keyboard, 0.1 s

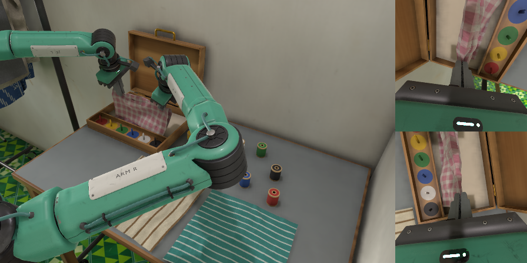R -117 556 867, -26 87 43, 50 -26 83, 2. L -278 557 963, 4 96 28, -49 26 -83, 2. Base. Camera 676, 0 61 79, 100 0 0

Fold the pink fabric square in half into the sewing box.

R> d3 f6 w4 i1 L> d3 f5 w4 i1
